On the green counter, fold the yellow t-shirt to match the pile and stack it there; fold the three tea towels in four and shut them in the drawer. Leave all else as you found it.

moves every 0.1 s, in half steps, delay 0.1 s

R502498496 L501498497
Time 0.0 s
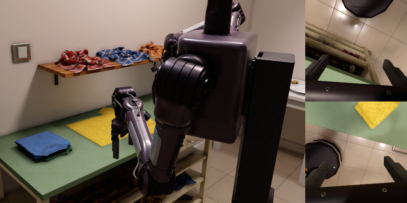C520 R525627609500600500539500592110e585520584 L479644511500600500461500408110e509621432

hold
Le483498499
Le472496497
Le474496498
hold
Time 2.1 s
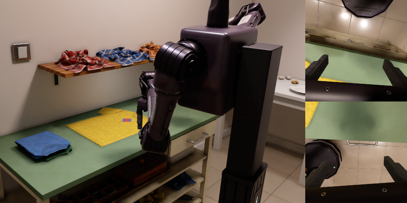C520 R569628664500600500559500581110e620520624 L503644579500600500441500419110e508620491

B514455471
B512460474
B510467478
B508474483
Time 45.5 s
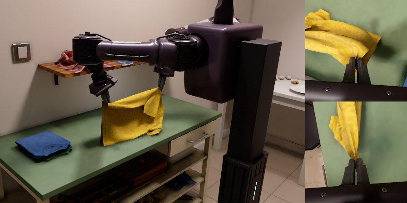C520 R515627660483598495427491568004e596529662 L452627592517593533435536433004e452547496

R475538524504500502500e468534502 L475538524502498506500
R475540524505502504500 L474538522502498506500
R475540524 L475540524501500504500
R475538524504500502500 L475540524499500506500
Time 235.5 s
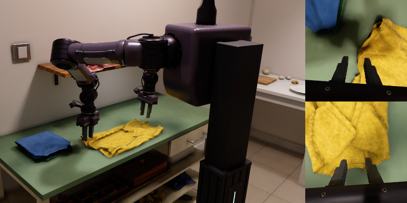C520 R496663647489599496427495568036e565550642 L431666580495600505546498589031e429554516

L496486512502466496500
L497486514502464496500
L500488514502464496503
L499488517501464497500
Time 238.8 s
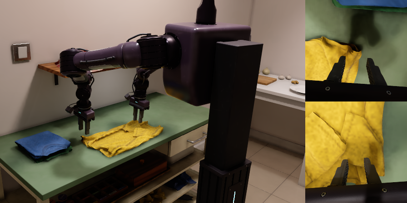C520 R486671646493600498427497568031e551558634 L422668601494599513427487567042e433565526

R499514498e493528490 L501516504e509508518
R502516499 L501516502e508506519
R501514497 L500516500
R502514499 L502518499
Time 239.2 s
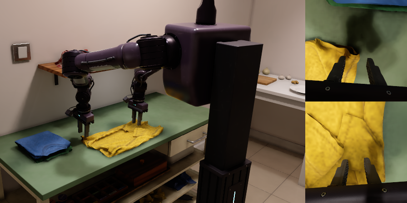C520 R485675646494600498427497568031e550562632 L421673602493599513427486567042e434566528

R502512499 L500516500
R502512499 L500514500
R502510499 L503512501
R503506498501500502497 L504508499
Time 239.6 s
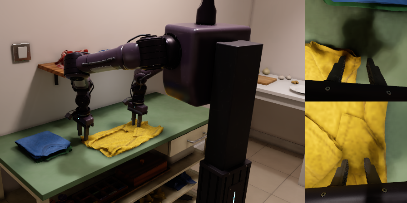C520 R484678646494600498427497568031e548565630 L420677602494599513427486567042e435568530

R503504498501500502509 L503504498
hold
R503500498500500500500
hold
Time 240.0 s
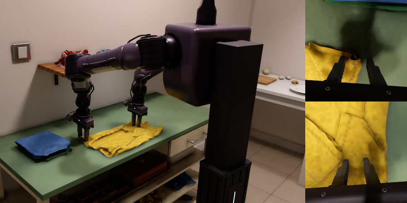C520 R484679646494600499427496568028e548566630 L420678602493599513427486567042e435569530

hold
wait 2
R504502499500500500497 L504498499500500500496
R504502499500500500495 L504498499500500500491
hold
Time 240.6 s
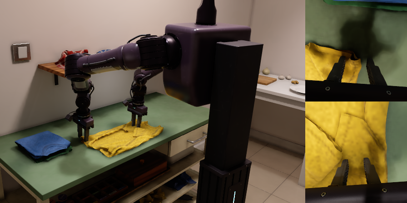C520 R484679646494600499427497568030e548566630 L421678602494599513427486567042e435569530

R503500498500500500492 L505498497500500500486
L506498498
R503500501501500502497 L504498499501500502495
L504498499
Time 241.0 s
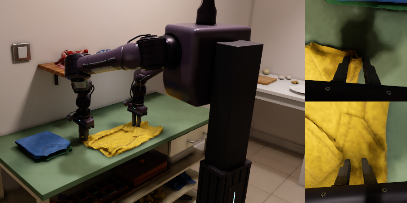C520 R484679646494600499427497568022e548566630 L421678602494599513427486567028e435569530

R503500501500500500497 L505498497500500500495
L506498498
R504500499500500500497 L506498498500500500496
hold
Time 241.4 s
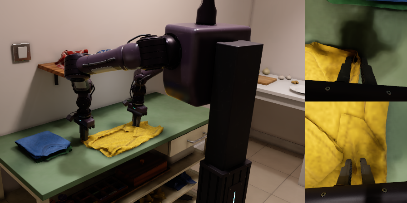C520 R484679646494600499427497568017e548566629 L421678602493599514427486567018e435569530

L504498499
R504500499501500502493 L504498499500500500493
R504500499501500502493 L503498498500500500493
R504500499500500500495 L503498498500500500495
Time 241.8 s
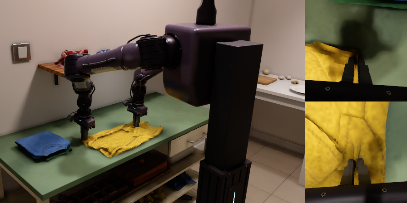C520 R484679646494600499427496568005e548566630 L422678602493599514427486567005e435569530

hold
hold
hold
hold
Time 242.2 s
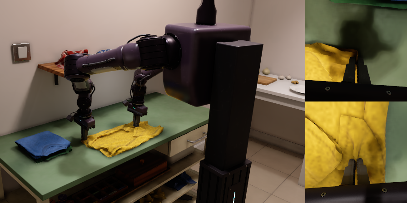C520 R484679646494600499426497568004e548566630 L422678602494599514427486567003e435569529

hold
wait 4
R504496499 L502494499
R504490499 L502488496
R504482499 L503482493
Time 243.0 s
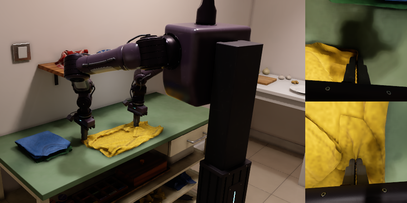C520 R484678646494600499426497568002e548565630 L422678602494599514427486567003e435569529

R504476499 L503476493
R506472498 L503472491
R507470500 L503472491
R507472500 L505476489
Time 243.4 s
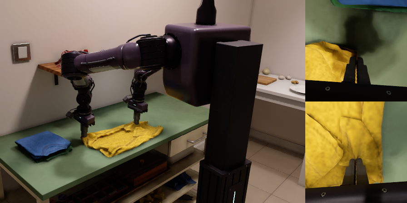C520 R485673646494600499427496568002e550562632 L422673600493599514427486567003e433567526

R504476499 L505480489
R506480498 L507482488501500502500
R508482497 L511484488502500503500
R509482496 L513486484503500505500
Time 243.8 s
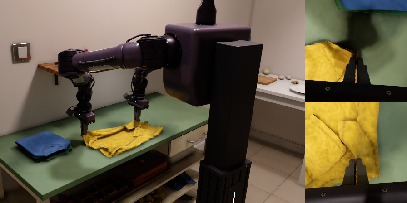C520 R485669646494600499427496568002e552559634 L423669598493599514427485567003e432565523

R513484494 L515486483503500505500
R514486493 L516488480503500505500
R514488493 L517490479505500504500
R514490493 L520494480505500504500
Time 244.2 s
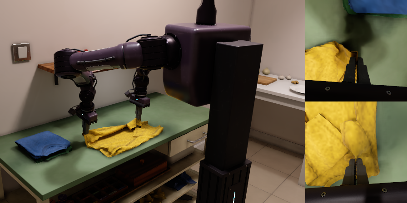C520 R487666645494600499426496568002e555556636 L426666594489598517428480566003e430563517

R513494491 L520496480503500505500
R515498490 L518500481503500505500e498494489
R517502489 L518502483503500505500e499498491
R520508487 L518506483505498504500e500502488
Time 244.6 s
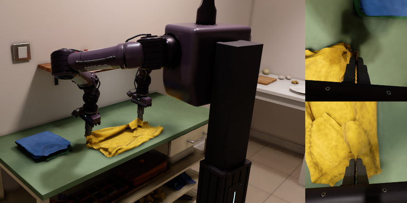C520 R490665643494600499427496568002e557555638 L429666590486597520429476566003e429562511

R522512483 L521514481505500504500e501510487
R522512483 L520516480503500505500e501512487
R521512484 L518516481503500505500e501508490
R521512484 L516516485506500506500
